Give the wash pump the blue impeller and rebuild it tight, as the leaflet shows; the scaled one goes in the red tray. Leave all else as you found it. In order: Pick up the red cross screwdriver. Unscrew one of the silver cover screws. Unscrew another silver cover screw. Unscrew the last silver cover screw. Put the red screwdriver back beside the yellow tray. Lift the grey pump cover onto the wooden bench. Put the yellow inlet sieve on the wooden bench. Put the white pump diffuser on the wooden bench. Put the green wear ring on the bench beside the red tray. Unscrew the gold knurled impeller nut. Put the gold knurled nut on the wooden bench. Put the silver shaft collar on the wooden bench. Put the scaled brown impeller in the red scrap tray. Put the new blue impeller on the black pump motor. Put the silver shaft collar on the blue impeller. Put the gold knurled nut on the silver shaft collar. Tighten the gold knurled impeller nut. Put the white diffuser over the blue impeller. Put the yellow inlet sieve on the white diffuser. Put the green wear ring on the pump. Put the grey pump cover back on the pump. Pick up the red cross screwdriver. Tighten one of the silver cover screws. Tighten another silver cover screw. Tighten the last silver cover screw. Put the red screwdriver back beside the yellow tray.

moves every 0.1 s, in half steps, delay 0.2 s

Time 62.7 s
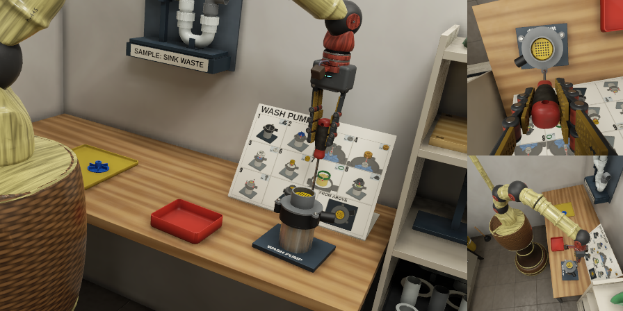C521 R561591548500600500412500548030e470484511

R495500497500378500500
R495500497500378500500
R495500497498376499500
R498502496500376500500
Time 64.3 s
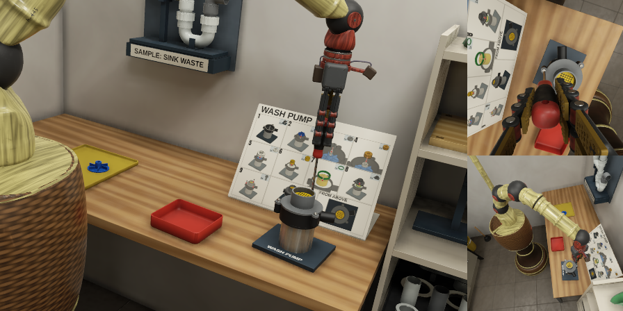C521 R561590547500600500478500402030e470483510

R497496501500620500500
R499494502498620499500
R497494501498620499500
R496496502500620500500
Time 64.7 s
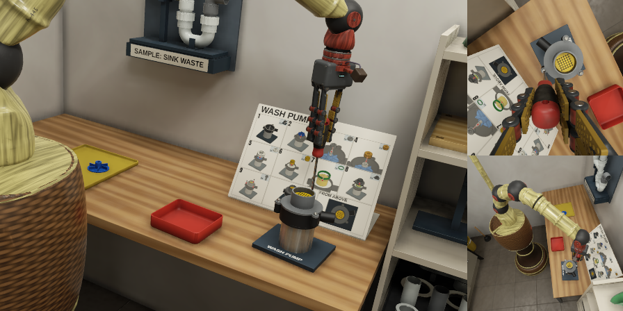C521 R561590548500600500412500453030e470483510

R497496501500620500500
R498496499500622500500
R500494500498622499500
R498496499498620499500
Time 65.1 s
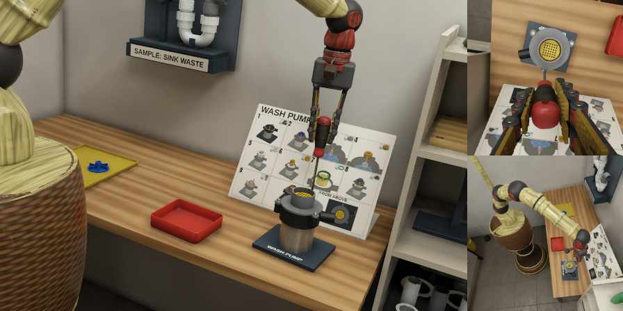C521 R561590548500600500407500537030e470483511

R498496499500620500500
R498496499501620498500
R499494497501620498500
R499494497500622500500
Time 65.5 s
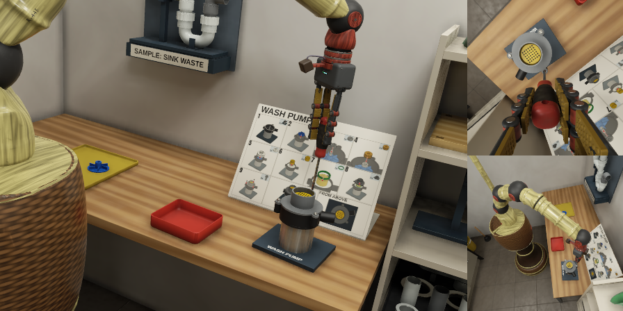C521 R562590548499600500468500595030e471484511

R498496496500622500500
R498496496500620500500
R497496498500620500500
R497494498500620500500
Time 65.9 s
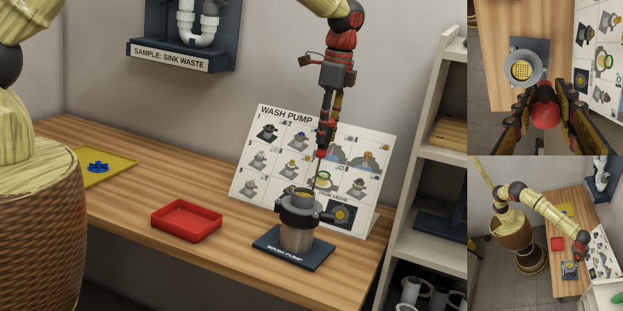C521 R562590548500600500552500585030e471484510

R498496496498620499500
R498496496498614499500
R497502498500574500500
R496508499500520500500
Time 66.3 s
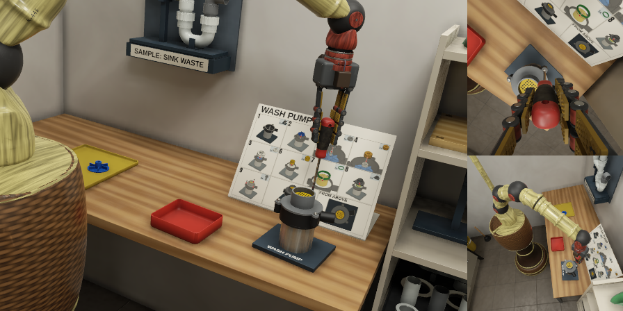C521 R562590548500600500599500516030e471484510

R496508499500456500500
R496500499501408498500
R496500499501384498500
R496500499500378500500
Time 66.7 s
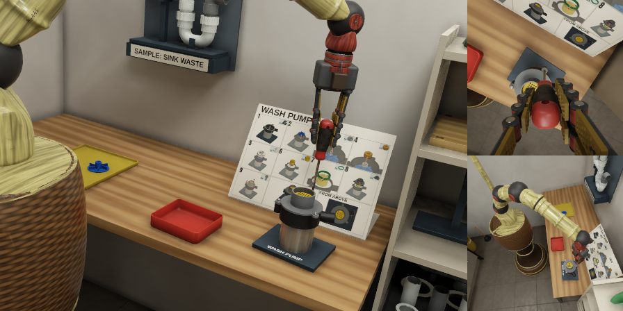C521 R562591548500600500599500516030e471484511

R496500502500378500500
R494500501500378500500
R494500501500378500500
R494500498500376500500
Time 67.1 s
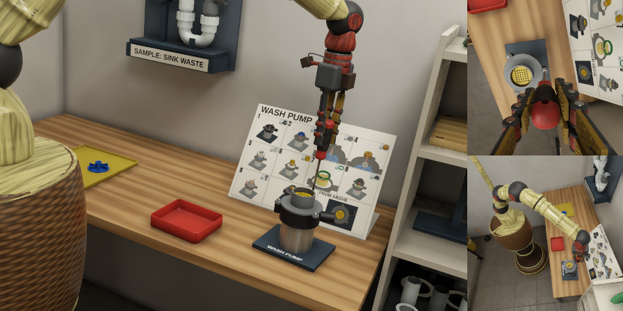C521 R562591548500600500553500585030e471484511

R494500498500376500500
R494500498500378500500
R494500498500378500500
R494500498499376502500
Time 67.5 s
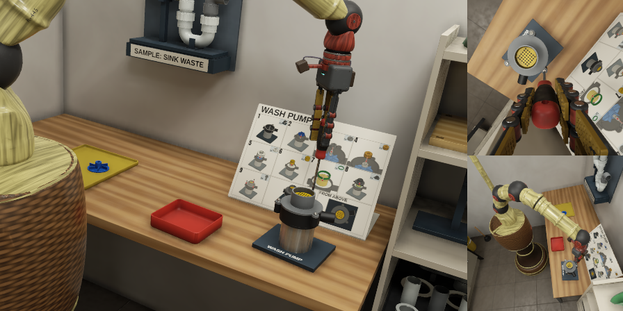C521 R562591548500600500469500595030e471484511

R494500498500376500500
R495500497500378500500
R493500495500378500500
R495500497500378500500
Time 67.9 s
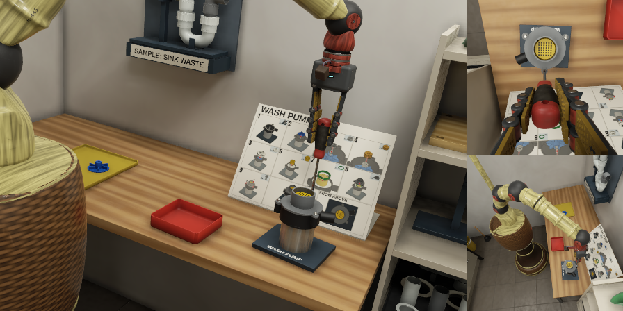C521 R561591548500600500407500537030e471484511

R495500497500378500500
R495500497500376500500
R495500497500376500500
R496500495500378500500
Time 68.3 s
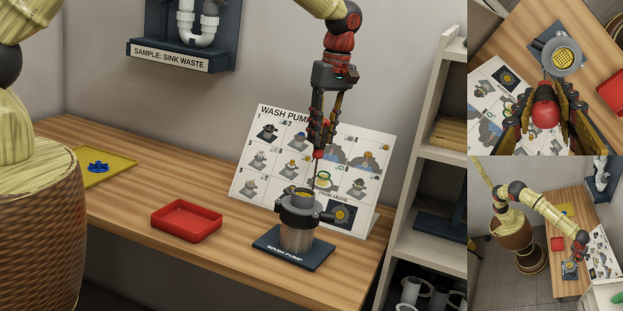C521 R561591548500600500411500454030e470483510

R498500496500378500500
R498500496500386500500
R497500498500426500500
R497500498500470500500
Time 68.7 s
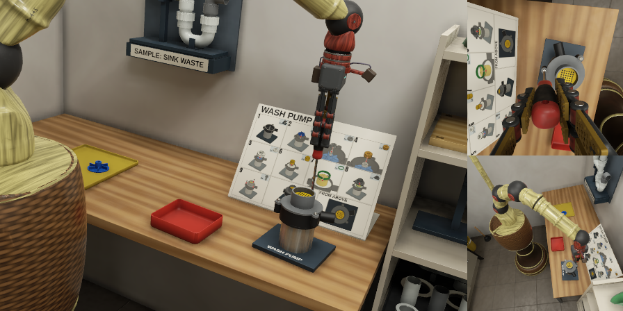C521 R561591547500600500478500402030e471483510

hold
hold
R496494499
R496488499498506499500
R496486499498546499500
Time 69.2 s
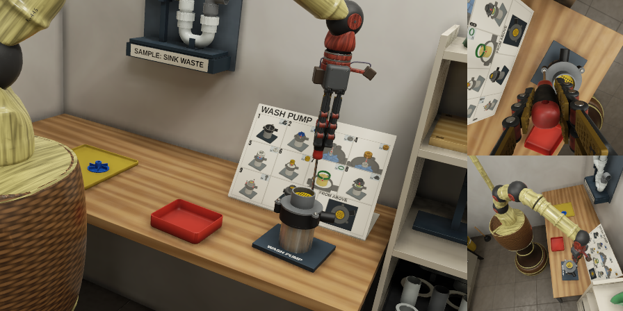C521 R562591547500600500500500400030e471484510

R494488498500592500500
R496494499501616498500
R497496501500620500500
R497496501500620500500
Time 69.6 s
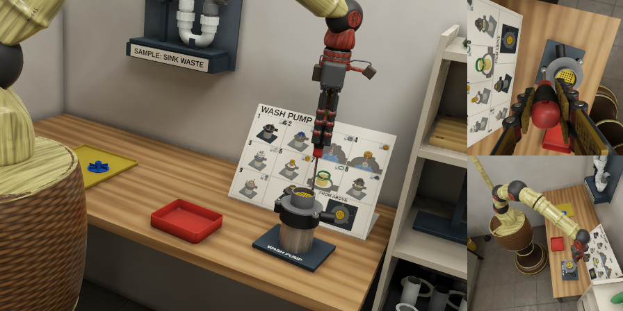C521 R561590548500600500468500405030e470483510

R497496501500620500500
R497494501498620499500
R497494501498620499500
R497494501500620500500
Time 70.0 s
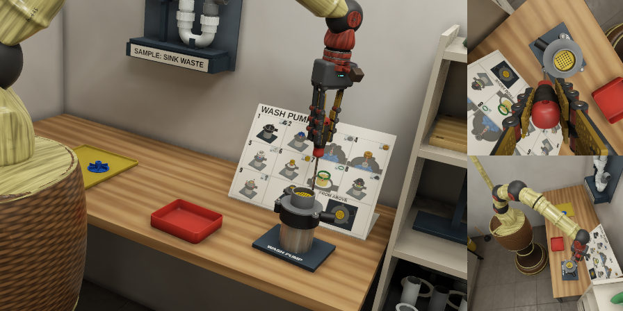C521 R561590548500600500407500463030e470483510

R497496501500622500500
R500496500500622500500
R500496500500620500500
R498496499500620500500
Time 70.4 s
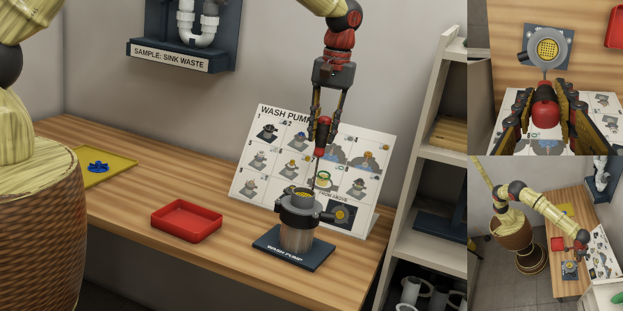C521 R561590548500600500412500547030e470483511

R497496498500620500500
R498496496498620499500
R499494497498622499500
R499494497500622500500
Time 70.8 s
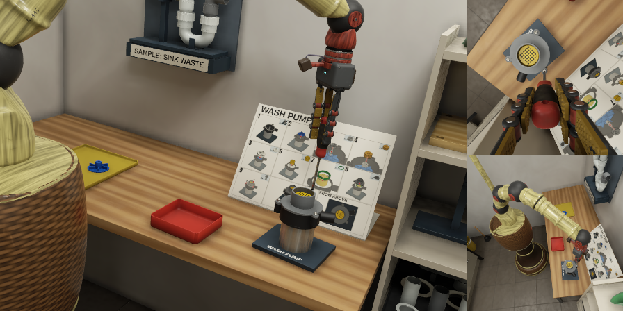C521 R562590548499600500478500598030e471484511

R498496496501620498500
R496496495501620498500
R495494497500620500500
R497494498500622500500
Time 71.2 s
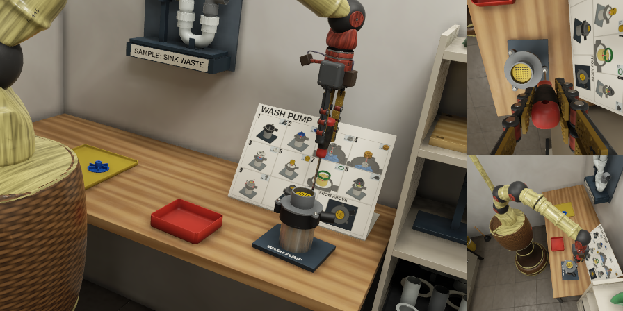C521 R562590548500600500561500579030e471484510

R497498498498614499500
R497504498498572499500
R497510498500520500500
R497506498500456500500
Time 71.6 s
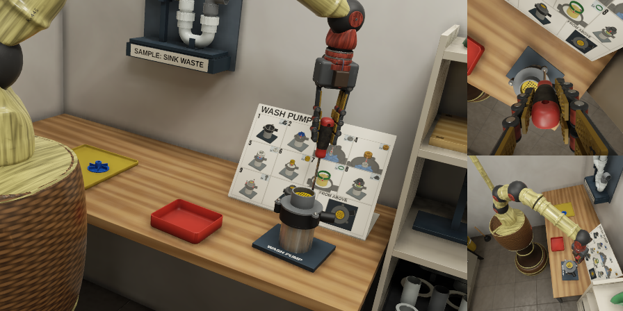C521 R562590548500600500600500506030e471483510

R497502501500408500500
R497502501500384500500
R497502501500378500500
R496502499500376500500
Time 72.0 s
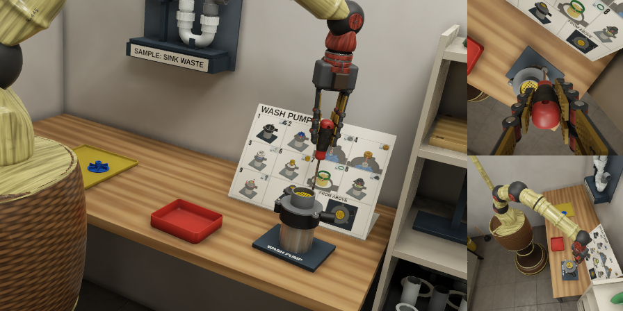C521 R562591548500600500597500526030e471484510

R494502501500376500500
R493502500500378500500
R494502498500378500500
R494502498502376501500
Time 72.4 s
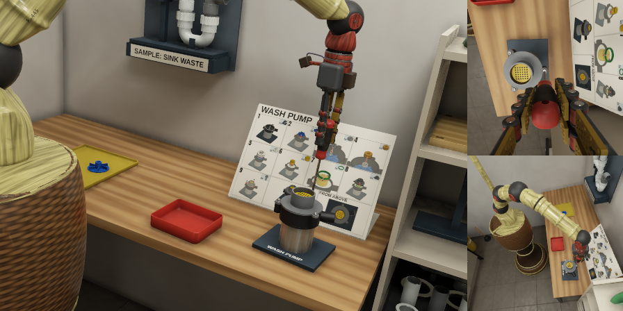C521 R562591548500600500543500590030e471484511

R494502498500376500500
R494502498500378500500
R494502498500378500500
R494502498500378500500
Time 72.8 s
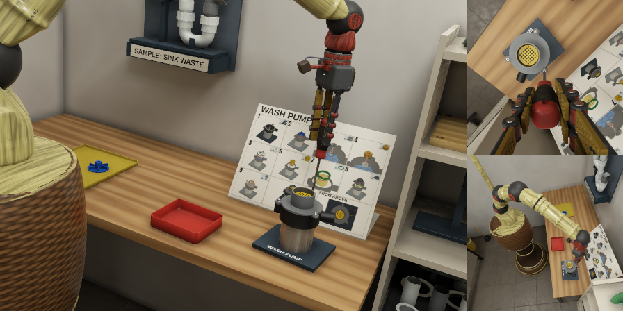C521 R562591548500600500458500591030e471484511

R492502497500376500500
R493502495500376500500
R495502497500376500500
R495502497500378500500
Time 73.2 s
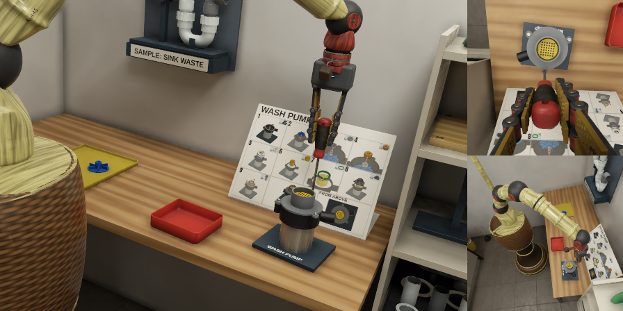C521 R561591548500600500404500527030e471484511

R495502497500378500500
R495502497500378500500
R496502495500376500500
R496502495500376500500
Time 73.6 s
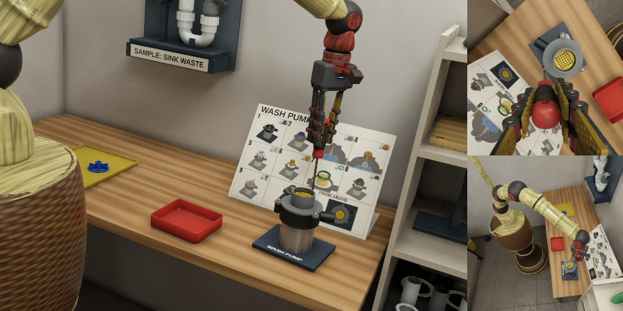C521 R561591548500600500417500444030e471483510

R498502496500384500500
R497502498500426500500
R497502498500470500500
hold
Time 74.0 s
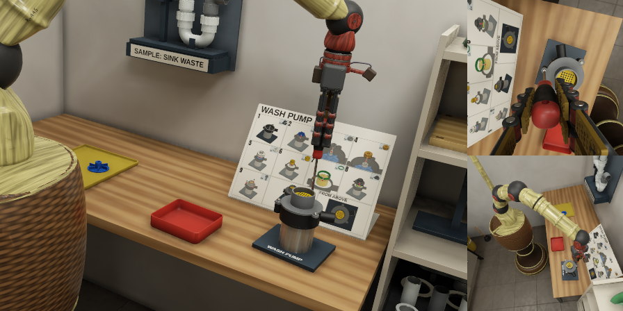C521 R562591547500600500488500401030e471483510

hold
R494494498
R494488498498506499500
R496486499498546499500
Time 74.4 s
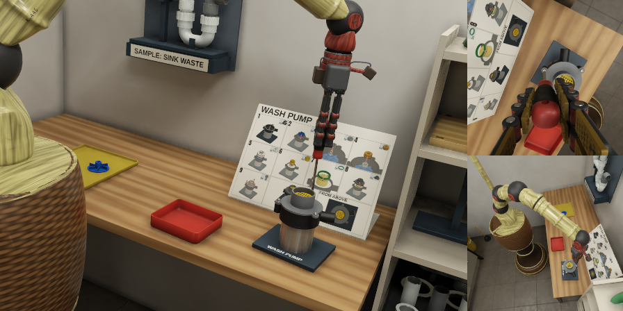C521 R562591547500600500500500400030e471484510

R496488499500592500500
R496494499500616500500
R497496501500620500500
R497496501498620499500
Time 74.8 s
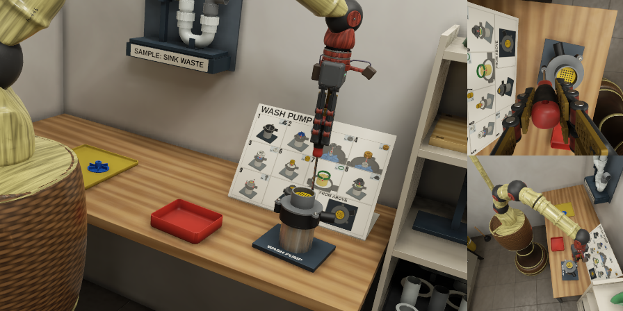C521 R561590548500600500458500409030e470483510

R497496501498620499500
R497496501500622500500
R497494501501622498500
R498494499500620500500
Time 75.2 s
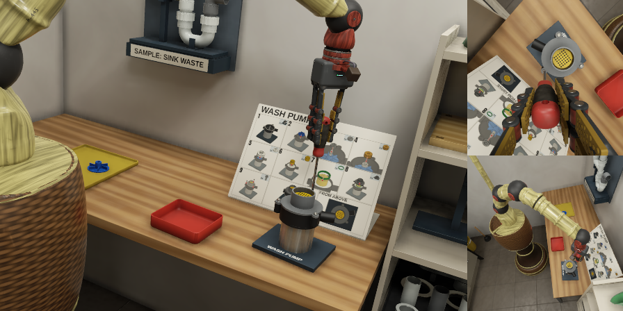C521 R561590548500600499404500473030e470483511

R497496501500620500500
R500496500500620500500
R500496500498620499500
R498496499500620500500
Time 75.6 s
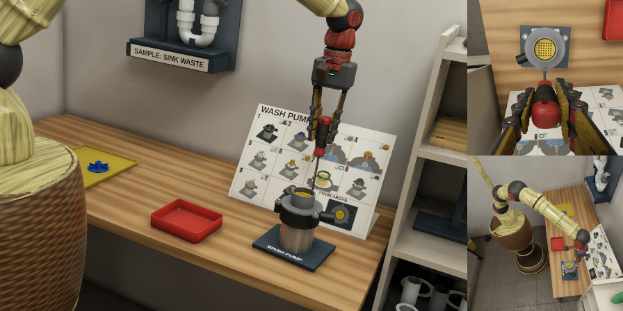C521 R562590548500600500417500556030e470483510

R498496499500622500500
R498494496500622500500
R498494496500620500500
R498496496500620500500
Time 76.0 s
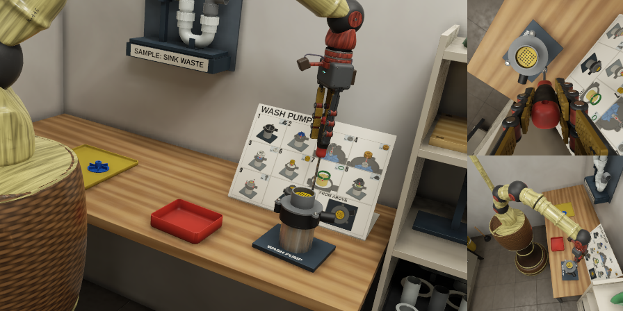C521 R562590548500600500490500599030e471483511

R498496496498622499500
R498496496498622499500
R497496498500620500500
R497496498500620500500
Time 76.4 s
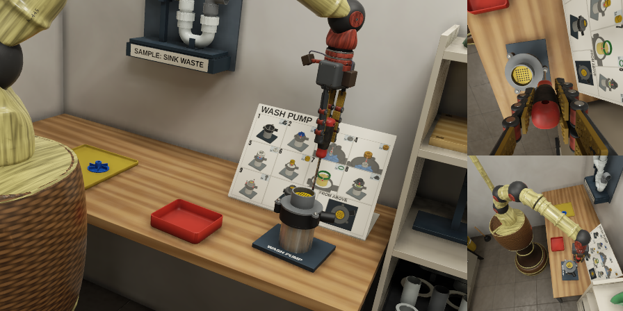C521 R562590548500600500569500572030e471484510

R495496497500612500500
R495502497499572497500
R497508498499522497500
R497506501500458500500
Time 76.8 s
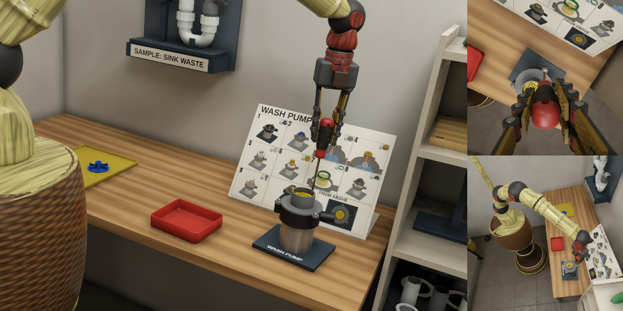C521 R562590547499600500600501499030e471484510

R497502501500408500500
R497502501500382500500
R497502501500378500500
R496502499500376500500
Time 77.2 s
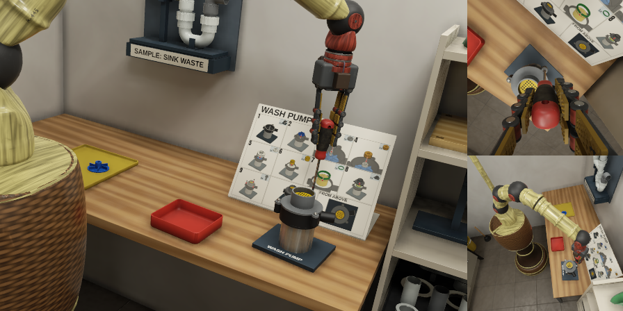C521 R562591548500600500593500536030e471484510

R496502499500376500500
R494502501500378500500
R494502501500378500500
R494502498500376500500
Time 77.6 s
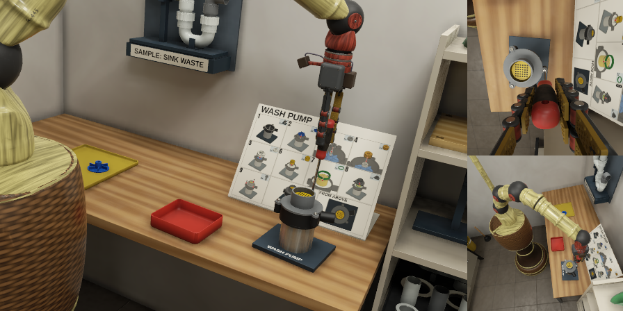C521 R562591548500600500533500595030e471484511

R494502498500376500500
R494502498500378500500
R494502498500378500500
R494502498500376500500
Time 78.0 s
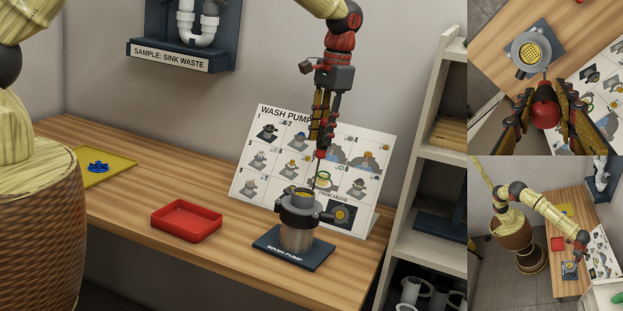C521 R562591548500600500449500586030e471484511

R494502498500376500500
R495502497500376500500
R495502497500378500500
R495502497500378500500
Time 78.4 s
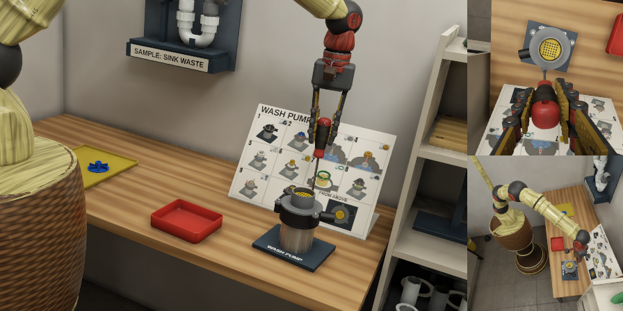C521 R561591548500600500401500517030e471484511

R495502497500376500500
R495502497500376500500
R496502495501378498500
R496502495501378498500
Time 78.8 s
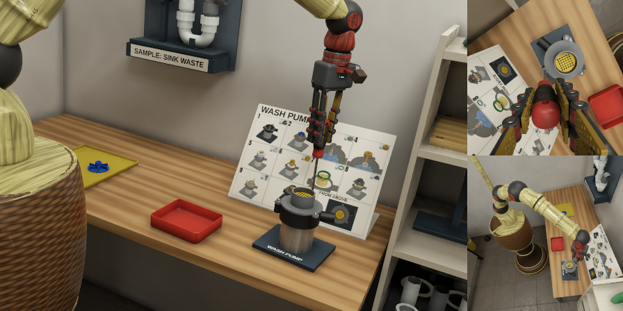C521 R561591548500600500424500435030e471484511

R498502496500384500500
R497502498498424499500
hold
Re505518503
